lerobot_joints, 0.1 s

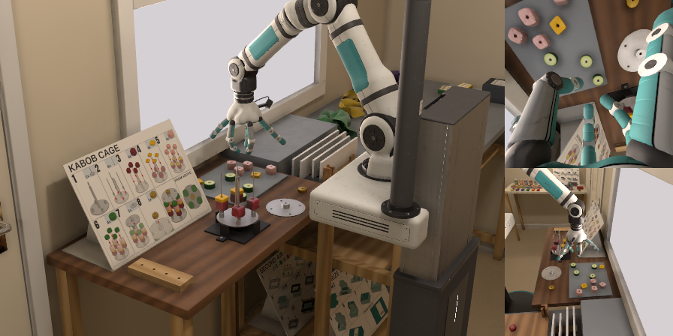R joints 13 28 104 0 49 -122, 573 -116 1024, -1 0 -100, -32 95 0, 38, tips 0 -27 146, 111 -37 130, 16 22 147, -16 21 147, -112 -36 129. Torso joints 754. Base. Camera -640 1687 1918, 50 -76 -41, -84 -55 0
{"j1.pos": 12.7, "j2.pos": 27.9, "j3.pos": 103.7, "j4.pos": -0.1, "j5.pos": 49.1, "j6.pos": -121.6, "grip.pos": 24, "thumb_x.pos": 0.0, "thumb_y.pos": -27.3, "thumb_z.pos": 146.4, "index_x.pos": 111.4, "index_y.pos": -36.5, "index_z.pos": 130.4, "middle_x.pos": 16.2, "middle_y.pos": 21.9, "middle_z.pos": 146.8, "ring_x.pos": -16.2, "ring_y.pos": 21.5, "ring_z.pos": 147.0, "little_x.pos": -112.4, "little_y.pos": -36.4, "little_z.pos": 129.3, "t1.pos": 754.1, "forward.pos": 0.0, "left.pos": 0.0, "turn_left.pos": 0.0}

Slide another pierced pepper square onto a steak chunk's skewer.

{"j1.pos": 17.2, "j2.pos": 33.1, "j3.pos": 98.9, "j4.pos": -0.4, "j5.pos": 48.2, "j6.pos": -130.3, "grip.pos": 24, "thumb_x.pos": 0.0, "thumb_y.pos": -27.1, "thumb_z.pos": 146.4, "index_x.pos": 113.6, "index_y.pos": -37.2, "index_z.pos": 128.3, "middle_x.pos": 16.1, "middle_y.pos": 22.1, "middle_z.pos": 146.7, "ring_x.pos": -16.2, "ring_y.pos": 21.3, "ring_z.pos": 147.0, "little_x.pos": -112.1, "little_y.pos": -36.7, "little_z.pos": 129.8, "t1.pos": 754.1, "forward.pos": 0.1, "left.pos": 0.0, "turn_left.pos": 0.0}
